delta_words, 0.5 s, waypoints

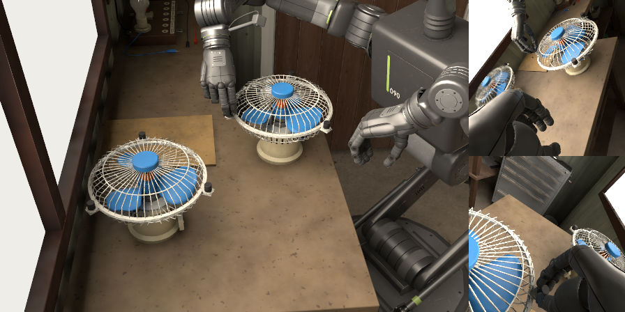R -19 718 1033, 9 99 -7, 2 -7 -100, 6, tips 15 36 124, 24 56 125, 7 58 126, -10 43 56, -22 42 51. L 266 665 790, 0 100 0, 82 0 -57, 25, tips 15 -27 125, 21 -67 125, 5 -66 126, -12 -68 121, -27 -69 109. Base. Camera 1698, -1 64 77, 100 1 0

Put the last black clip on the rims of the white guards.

R down 2 close 6t500513496i499494498m499492496r500499500l501499500 L right 0 open 1t500500500i500500501r499500500l500500500 B500500500
